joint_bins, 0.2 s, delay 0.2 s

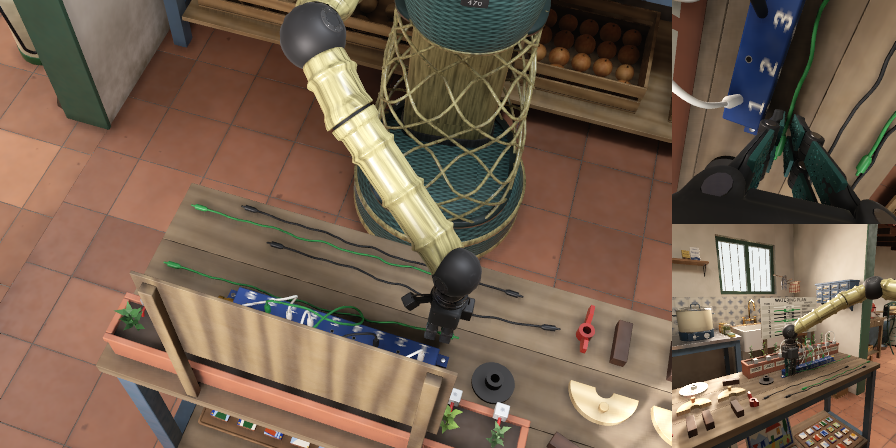R joints 104 10 50 72 115 61 146, 884 23 847, 4 -2 -100, -100 8 -4, 11. Torso joints 643. Base. Camera 1556 -59 2308, -51 -10 -85, -18 98 0

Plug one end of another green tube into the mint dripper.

136 118 120 133 117 136 127 13 128 128 128 128
